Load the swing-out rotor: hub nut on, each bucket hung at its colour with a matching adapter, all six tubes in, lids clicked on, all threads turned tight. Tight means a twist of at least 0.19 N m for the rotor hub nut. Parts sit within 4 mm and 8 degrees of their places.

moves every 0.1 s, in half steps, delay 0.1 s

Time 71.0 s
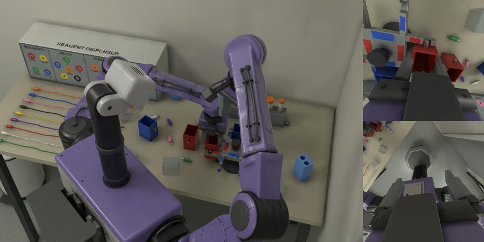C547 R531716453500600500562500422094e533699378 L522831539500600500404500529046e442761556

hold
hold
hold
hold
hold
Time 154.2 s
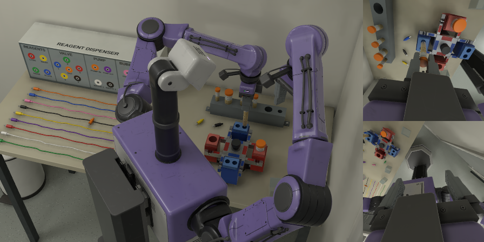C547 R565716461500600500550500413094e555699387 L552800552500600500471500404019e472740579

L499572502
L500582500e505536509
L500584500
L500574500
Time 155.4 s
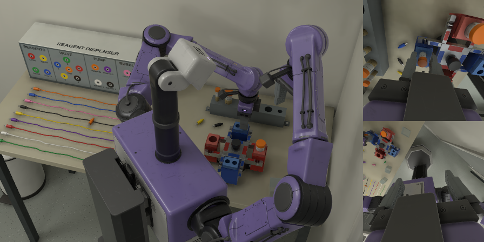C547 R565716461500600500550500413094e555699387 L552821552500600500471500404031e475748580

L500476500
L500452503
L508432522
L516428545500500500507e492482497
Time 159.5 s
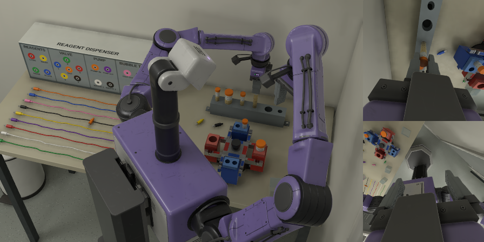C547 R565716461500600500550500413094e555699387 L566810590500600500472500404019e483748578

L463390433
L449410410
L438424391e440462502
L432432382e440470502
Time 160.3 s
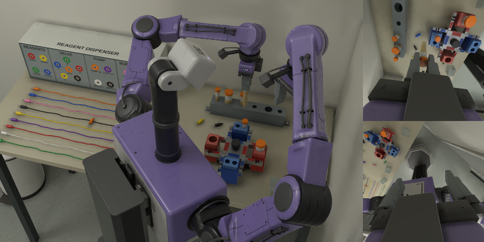C547 R565716461500600500550500413094e555699387 L549786561501600501471501404019e467736578

L470562447
L484574472
L493558489
Le498518506
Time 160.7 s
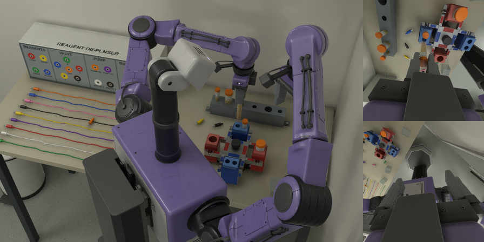C547 R565716461500600500550500413094e555699387 L546795554500600500471500404019e466738579

hold
hold
hold
hold
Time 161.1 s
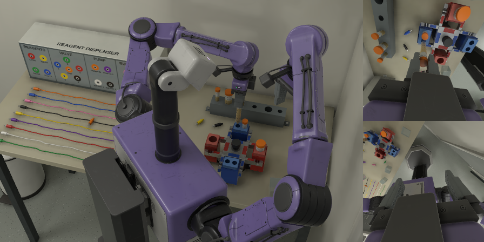C547 R565716461500600500550500413094e555699387 L545797554500600500471500404019e466740580

L502516501
L500530500
L500542500
L500548500
L500560500
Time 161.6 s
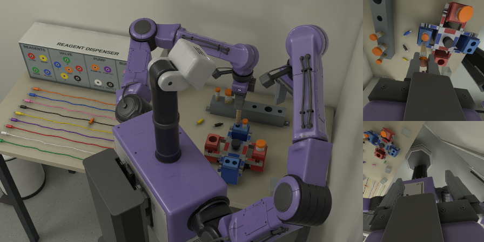C547 R565716461500600500550500413094e555699387 L545800554500600500471500404019e466741580

L500572500
L500582500e509534507
L500582500e509536507
L500572500
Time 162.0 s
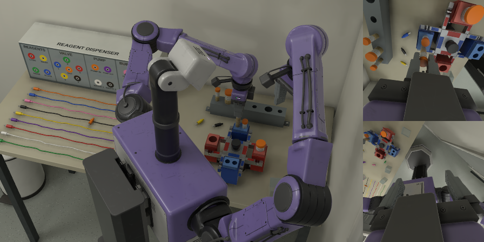C547 R565716461500600500550500413094e555699387 L546812554499600500471500404019e467746581

L500556500
L500536500
L500520500501500498512
hold
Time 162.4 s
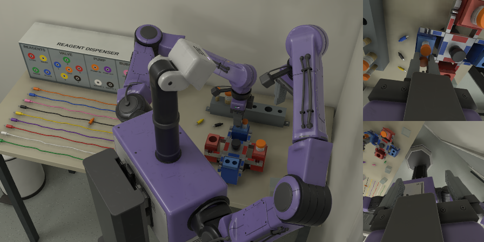C547 R565716461500600500550500413094e555699387 L546820554500600500471500404019e468748581

hold
hold
hold
hold
L500476500
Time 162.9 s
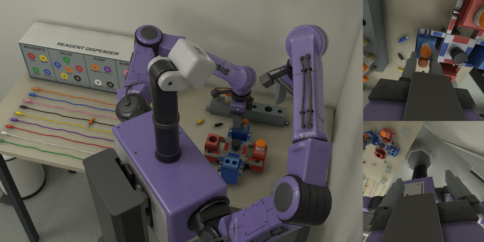C547 R565716461500600500550500413094e555699387 L546821554500600500471500404031e468749582

L500452503
L504430521
L509426545500500500507
L517448576e490496500
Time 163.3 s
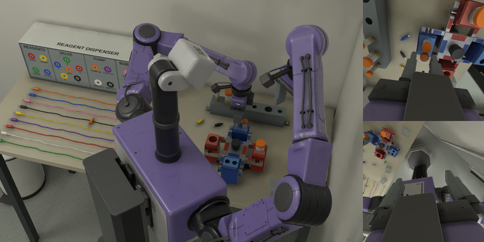C547 R565716461500600500550500413094e555699387 L546813557500600500471501404038e467746581

L520478602
L524504620
L526516626
L525522628
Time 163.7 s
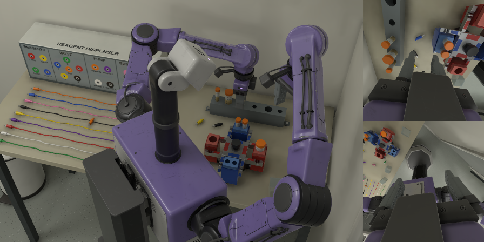C547 R565716461500600500550500413094e555699387 L550811573500600500471500404038e467747581

L525520625
L520520609
L518516587
L512510557
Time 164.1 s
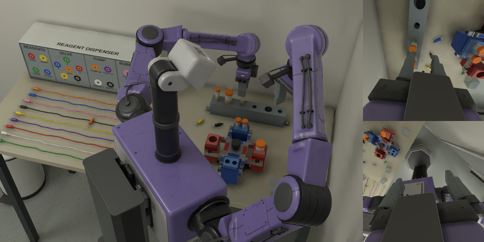C547 R565716461500600500550500413094e555699387 L553814589500600500471500404038e469748581

hold
hold
hold
L500500500500500500500
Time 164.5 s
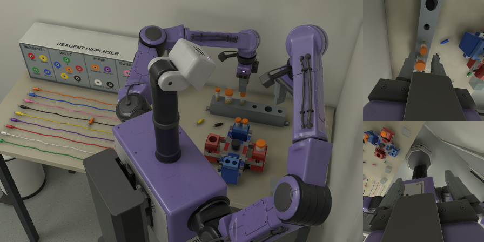C547 R565716461500600500550500413094e555699387 L554814594500600500471500404038e472749581

hold
hold
L500526500e503516502
L501552498e508524503
L500572500e508528503
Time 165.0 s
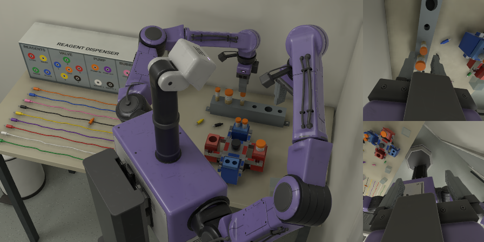C547 R565716461500600500550500413094e555699387 L554815594500600500471500404038e472749581

L500574500e510528503
L500554500
hold
hold
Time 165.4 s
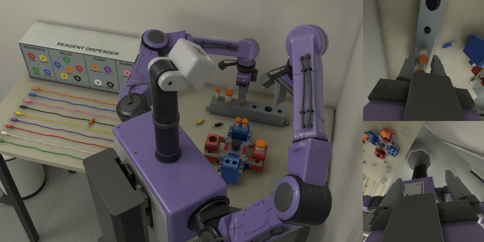C547 R565716461500600500550500413094e555699387 L554826594500600500471500404038e473754582

hold
hold
L500500500500500500476
hold
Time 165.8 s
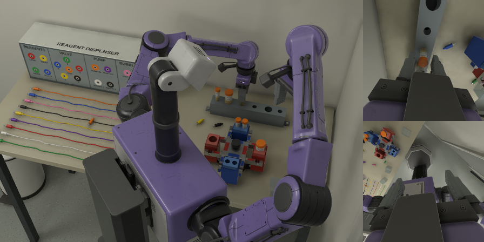C547 R565716461500600500550500413094e555699387 L554827594500600500471500404038e473754582

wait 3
L500500500500500500492
hold
hold
L500470500
L500440500
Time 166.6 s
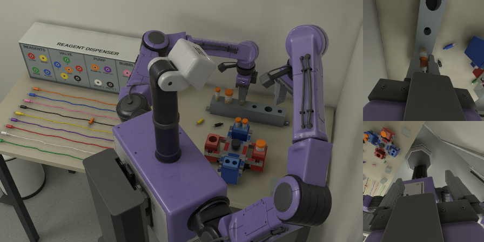C547 R565716461500600500550500413094e555699387 L554827594500600500471500404019e473754582

L500402500
L498378499e491462495
L498364499
L500358497
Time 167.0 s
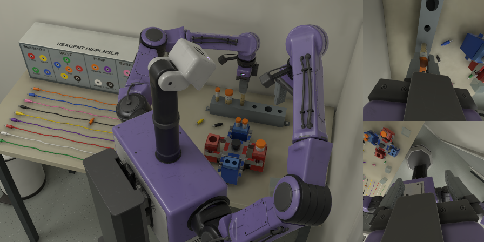C547 R565716461500600500550500413094e555699387 L554813594500600500471500404019e471748581

L499360489
L495368474
L489400439e487460490
L483436401e476472494
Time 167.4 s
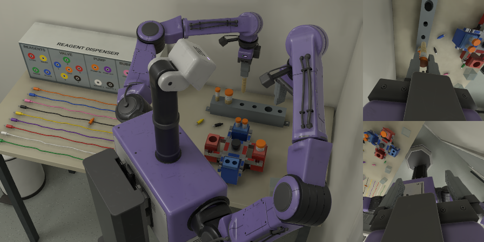C547 R565716461500600500550500413094e555699387 L554794593500600500471500404019e471742580

L478470372e474482498
L475490356e477484497
L474500348e485484496
L473504345
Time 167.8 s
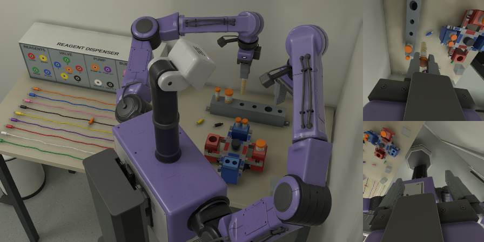C547 R565716461500600500550500413094e555699387 L551786577500600501471501404019e467738579

L473504345
L473504345
L473504345
L472506344e529468482
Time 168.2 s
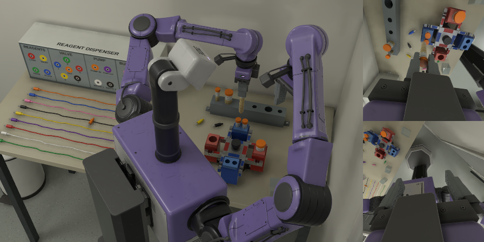C547 R565716461500600500550500413094e555699387 L547786553500600501471501404019e467735578

L473506345e540466478
L472508347e548464474
L474518354e554464469
L476532365e560470468
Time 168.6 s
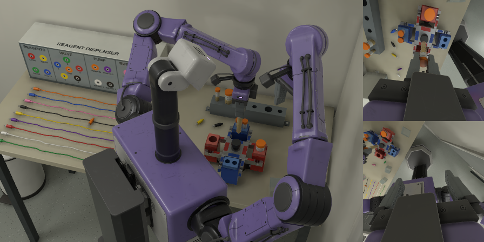C547 R565716461500600500550500413094e555699387 L543787530500600501471501404019e472729574

L483552398
L489564436
L493554469
hold
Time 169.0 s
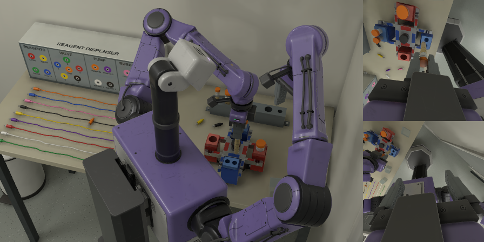C547 R565716461500600500550500413094e555699387 L540793512500600501471501404019e481725570

L498514496
hold
hold
hold
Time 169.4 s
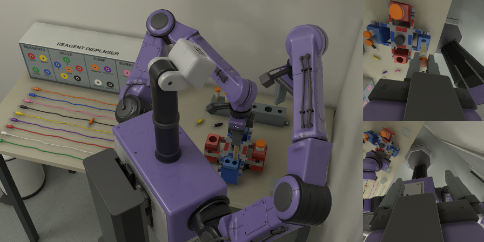C547 R565716461500600500550500413094e555699387 L540797511500600500471500404019e482726570

L500514500
L499528502
L499542502
L499548502e514524508
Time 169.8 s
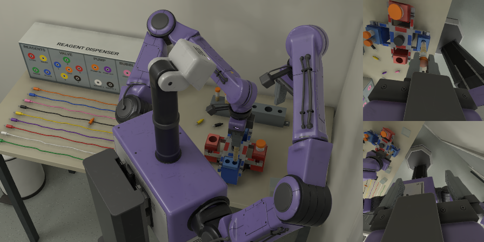C547 R565716461500600500550500413094e555699387 L540799511500600500471500404019e483727570

L500560500e521532509
L500572500
L500582500
L500584500
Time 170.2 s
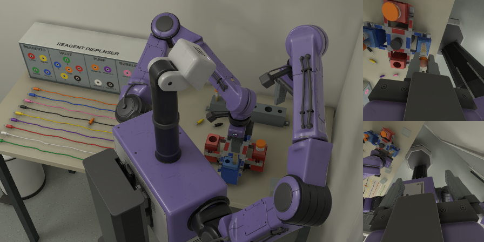C547 R565716461500600500550500413094e555699387 L540809511500600500471500404019e487732572

L500572500
L498556499e516530505
L498534499
L498518499500500500512
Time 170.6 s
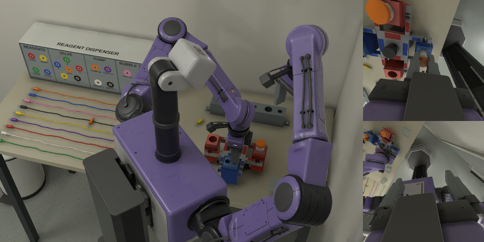C547 R565716461500600500550500413094e555699387 L540820511500600500471500404019e490737572

hold
hold
hold
hold
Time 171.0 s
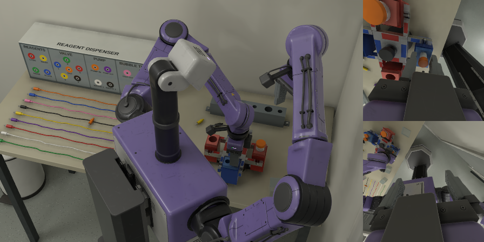C547 R565716461500600500550500413094e555699387 L540821511500600500471500404031e490738572

hold
L500480500
L500458503
L503432512
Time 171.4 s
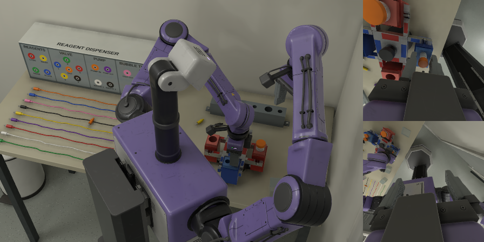C547 R565716461500600500550500413094e555699387 L540821511500600500471500404031e490737572

L508420526e459474507
L512430553
L518450575
L519472580500500500500
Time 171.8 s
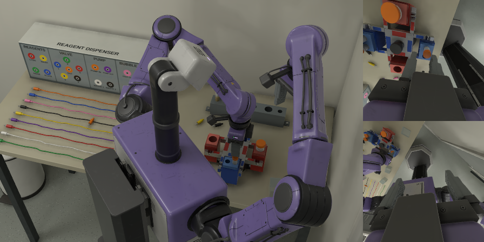C547 R565716461500600500550500413094e555699387 L541809516500600500471500404031e482733574

L519486570
L512494547
hold
hold
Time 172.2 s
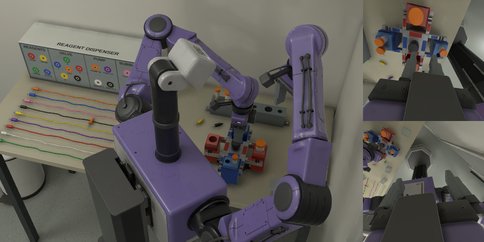C547 R565716461500600500550500413094e555699387 L544807526500600500471500404031e478735576

hold
hold
hold
B496500505
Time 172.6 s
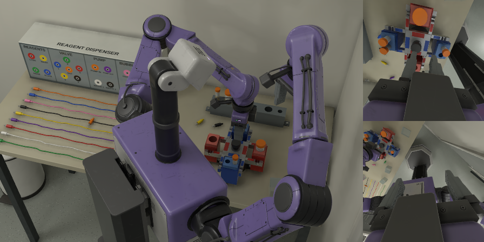C547 R565716461500600500550500413094e555699387 L544806527500600500471500404031e478735576

B483500518
B468499536
L490496497 B457498549
R481494495 B457498549
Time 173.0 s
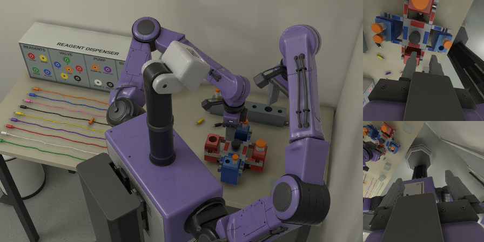C547 R559716463499600500555500417094e552699387 L532807527499600500478500403031e467735572

B467499537
B484499519
hold
L518506506
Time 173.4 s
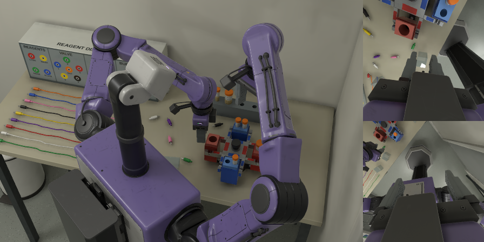C547 R543715463501600500563500422094e547699389 L512806524501600500487500401031e441735563

hold
R490496497
hold
hold
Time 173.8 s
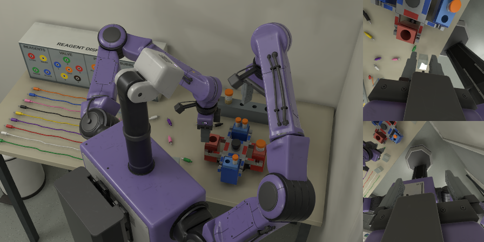C547 R545716463500600500562500422094e547699389 L514806525500600500486500401031e442735563

hold
hold
hold
hold
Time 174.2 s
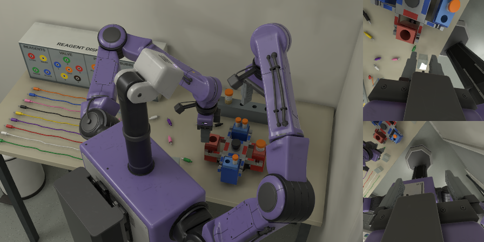C547 R546716464500600500562500422094e547699389 L515807525500600500486500401031e442735563

L497500498
hold
hold
L510504526500502500519
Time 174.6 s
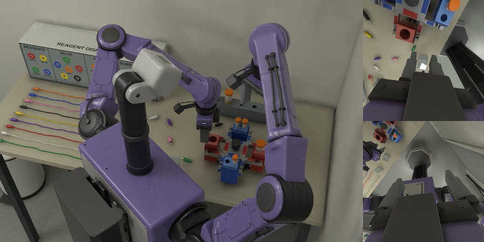C547 R546716463500600500562500422094e547699389 L515807525500600500486500401031e442735563

L518506552
L529510586500504500500
L537512609500506500500e497530510
L545516625500508500500e501532511
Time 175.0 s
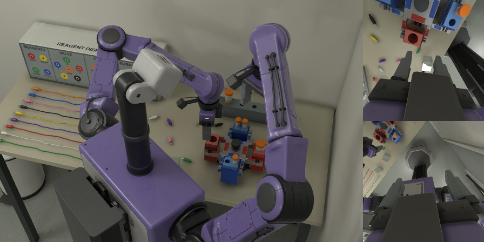C547 R545716463500600500562500422094e547699389 L519808535500600500484500401050e442737564

L547516632500508500500e510532510
L547516635501508498500e517530508
L546516634503508500500e526528505
L546516634503508500500e533528503
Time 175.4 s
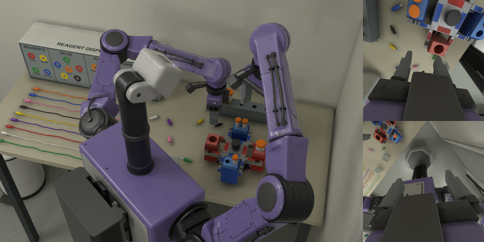C547 R546716464500600500562500422094e547699389 L525810553500600499480499402050e443741566

L547516635503508500500e543528500
L547516635501508498500
L547516635501508498500
L548516634501508498500
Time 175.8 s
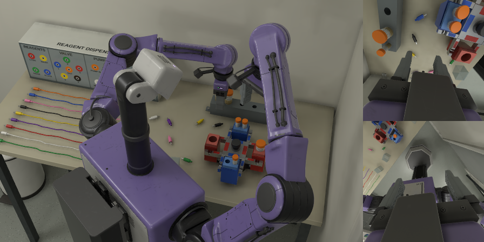C547 R546716463500600500562500422094e547699389 L532813573500600499476499403050e449745566

L546516630501508498500
L541514613
L535510593503506500500
L523506558
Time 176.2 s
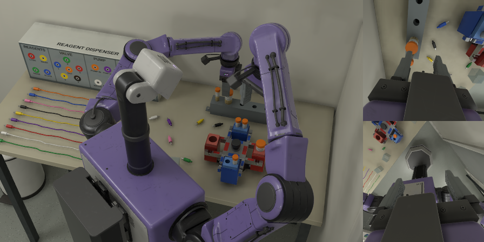C547 R546716464500600500562500422094e547699389 L539815593500600499473499404050e460750564

L514502531
hold
hold
hold
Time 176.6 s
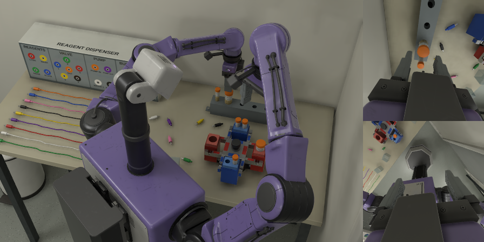C547 R546716463500600500562500422094e547699389 L541816598500600500471500404050e466752561

hold
L500526500e498518503
L498550499
L497572500
L497574500
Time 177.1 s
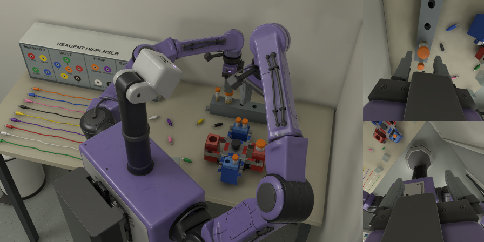C547 R546716463500600500562500422094e547699389 L541820598500600500471500404050e466755562

L499554502
hold
hold
hold
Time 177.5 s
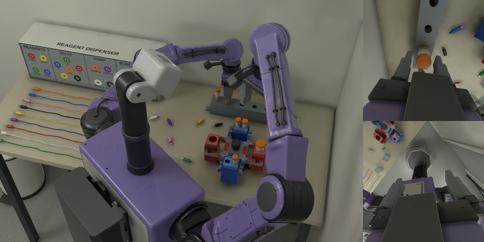C547 R546716464500600500562500422094e547699389 L541828598500600500471500404050e467758562

hold
L498500499500500500476
hold
L500500500
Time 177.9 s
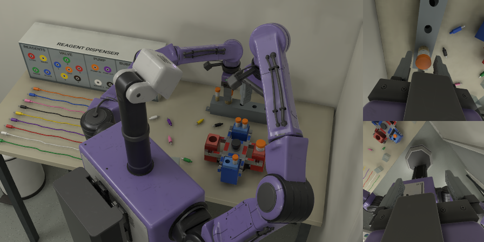C547 R546716463500600500562500422094e547699389 L541828598500600500471500404042e467758562

hold
hold
L501500498500500500492
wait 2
L500470500
L500438500
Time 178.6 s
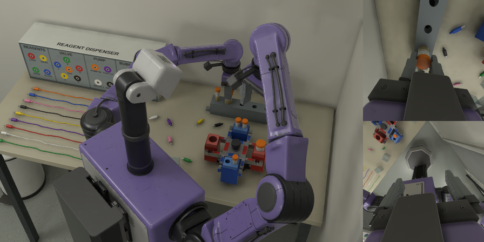C547 R546716463500600500562500422094e547699389 L541828598500600500471500404032e467758562

L498398499
L496378492e484450501
L487378465
L478394430
